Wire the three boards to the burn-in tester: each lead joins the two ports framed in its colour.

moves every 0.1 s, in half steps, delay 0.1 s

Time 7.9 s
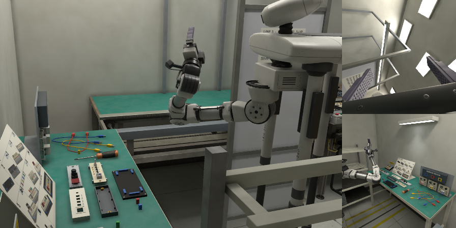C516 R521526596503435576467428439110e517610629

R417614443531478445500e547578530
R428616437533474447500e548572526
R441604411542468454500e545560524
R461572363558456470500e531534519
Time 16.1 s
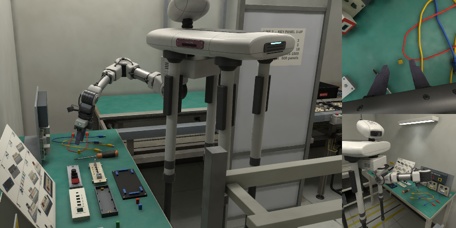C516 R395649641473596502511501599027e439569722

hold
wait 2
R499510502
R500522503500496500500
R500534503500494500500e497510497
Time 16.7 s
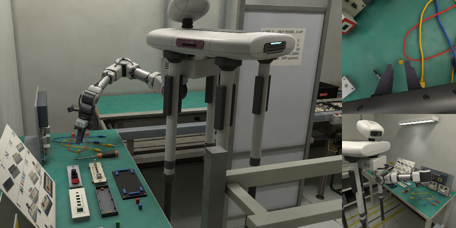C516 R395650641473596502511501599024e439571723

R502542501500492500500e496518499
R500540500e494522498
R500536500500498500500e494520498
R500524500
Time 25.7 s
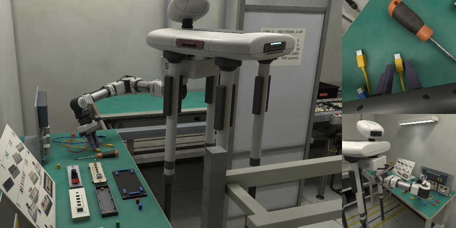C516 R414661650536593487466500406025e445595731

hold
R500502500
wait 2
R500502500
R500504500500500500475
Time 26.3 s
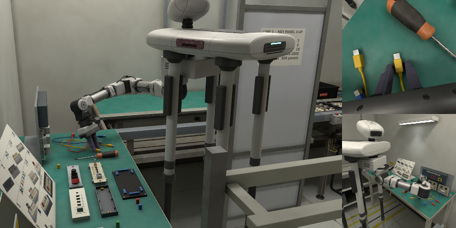C516 R414662650535593487466500406025e445595731

hold
hold
hold
hold
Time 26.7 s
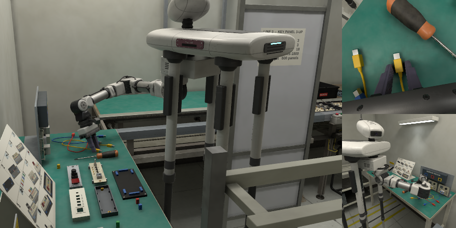C516 R414663650535593487466500406021e445596731

hold
R500498500
R500490500
R500478500
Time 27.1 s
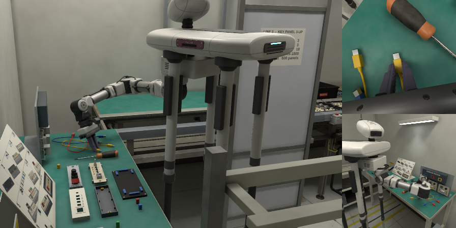C516 R414662650535593487466500406014e445595731

R499464502500502500500
R496452502500508500500
R489456501500522500500e508478509
R480466502498538499500e514482514
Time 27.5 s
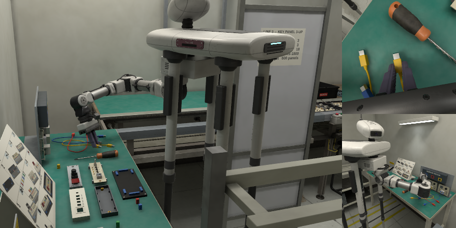C516 R413654650535593485462500407014e446591732

R471480505500556497500e522494520
R465490505500566497500e525502520
R462494505498570499500e526500521
R461496507497572500500e531494525
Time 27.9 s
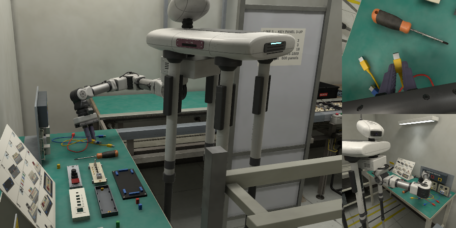C516 R407650651527592472428500431014e451590736

R461498507498572499500e531494525
R460494509498572499500e526494519
R460496509498572499500e526494519
R458496510497572500500e525484517
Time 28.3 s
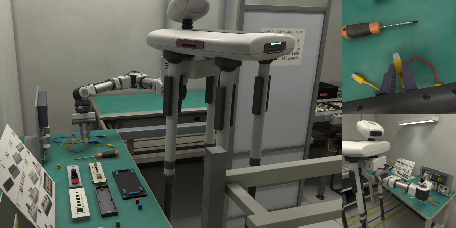C516 R399649652510592461403500477014e456589741

R460496511497572500500
R457494512499572502500
R459496513500572500500
R459496513499572502500e503468500
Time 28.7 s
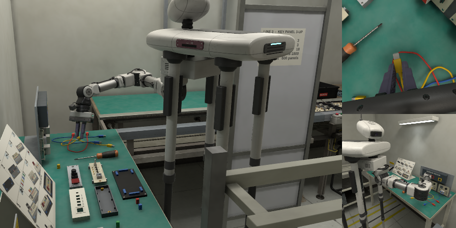C516 R390649654488591460404500529014e459585743

R459496516499572502500
R461494517499572502500
R461494517497574500500
R461498517499570502500
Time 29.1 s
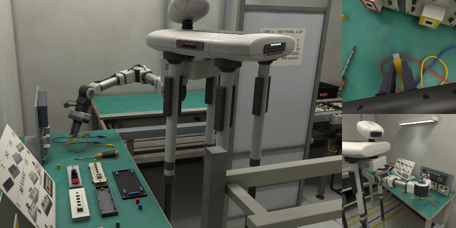C516 R381647658469590471431500573014e458579741

R459502519499558502500e475488483
R457506519499546502500e474492481
R455512518500528500500
R456518516500512500500
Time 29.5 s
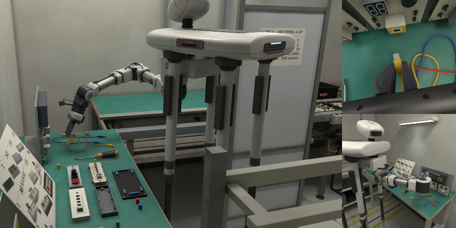C516 R372648661459590484464500593014e453578738

R464514512
R475508508
R489504504
hold
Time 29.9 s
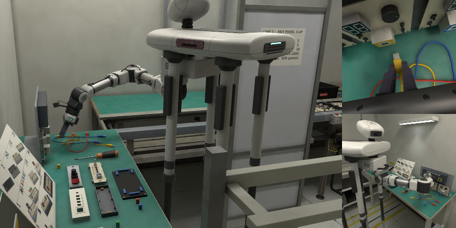C516 R366651664459590485467500594014e451580737

hold
hold
R498498493
R497498485
R495500478
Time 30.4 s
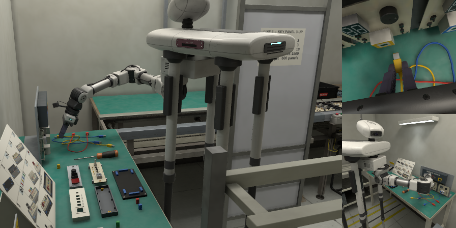C516 R365651663459590485467500594014e450581736

R493500474
R490498477e479492481
R488498483e481494482
R485500490
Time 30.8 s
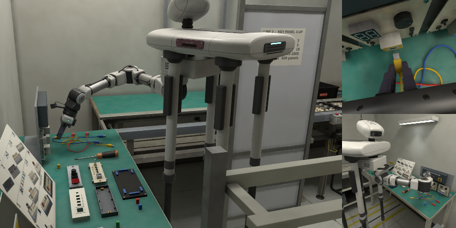C516 R364651658459590485467500594014e446580732

R485500493
R488500496
R490498497
hold
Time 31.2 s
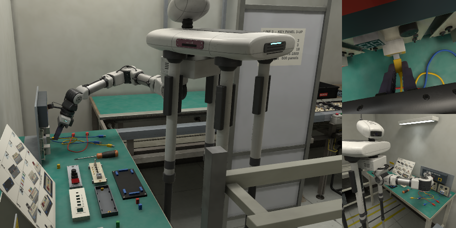C516 R361651657459590485467500594014e445581731

hold
hold
R494500498
R490500497
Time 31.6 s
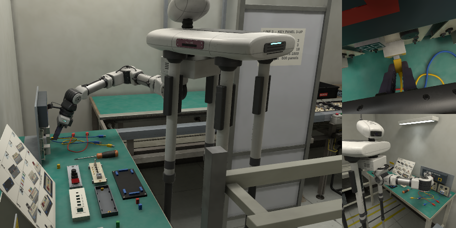C516 R361651656459590485467500594014e444581731

R484500495499500504500
R478500492
R478500492498500506500
R479498494
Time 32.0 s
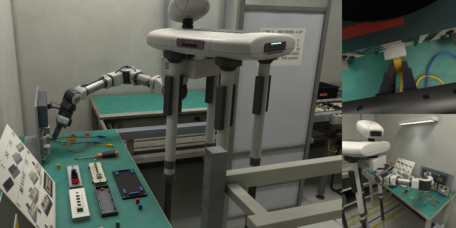C516 R359651656459590486467500595014e443581730

hold
hold
hold
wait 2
R485498496
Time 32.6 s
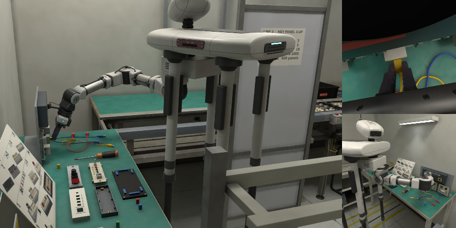C516 R359651656460590486468501595014e443581729

R491498498499498504500
R497498500
R502498501500498503500
R503498500
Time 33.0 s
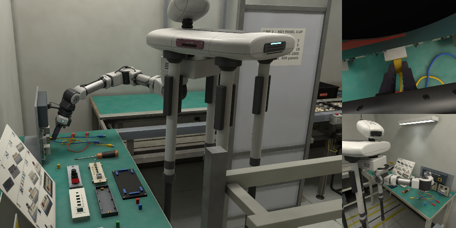C516 R359651656459590486467500594014e443581730

R503498500500500500500
hold
hold
R503498500500500500514
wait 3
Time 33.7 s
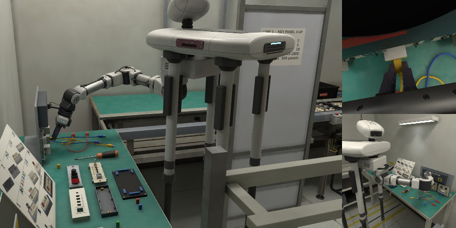C516 R359651656459590486467500595014e444582730

hold
hold
hold
hold
R503494503
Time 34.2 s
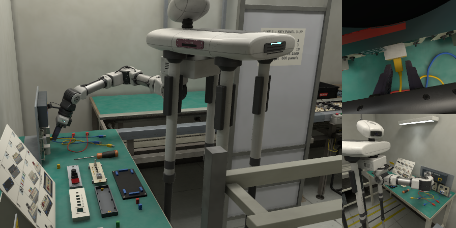C516 R360650656459590486467500595028e444581730

R509486505e508484506
R519472508
R527466514500504500497
R530468527500516500500
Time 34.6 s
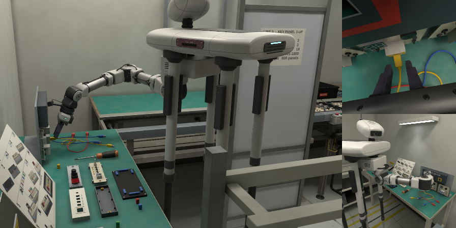C516 R363646658459590486468500595028e447578733

R527478537500530500500
R518494551500548497500e518480512
R511504560501560496500e507484503
R504510565501568496500e500488497
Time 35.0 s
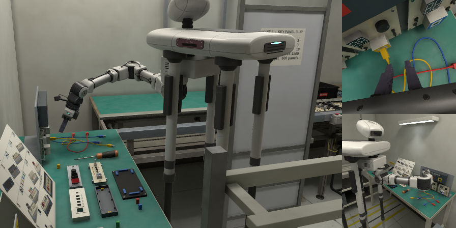C516 R367643668458591500500500600025e451574735

R504512565500570497500e495492493
R504512565500570497500e495500496
R506512566500570497500e492500494
R507514565500572497500e491502492
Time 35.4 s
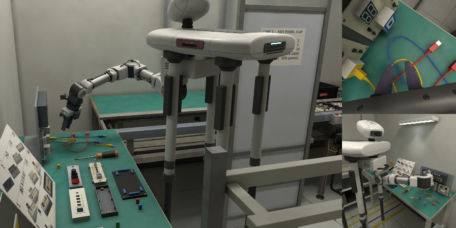C516 R368646682465592519549500587025e450573734

R507514565500572497500e491504492
R507512562498570499500
R508512560498570499500
R509512556498566499500
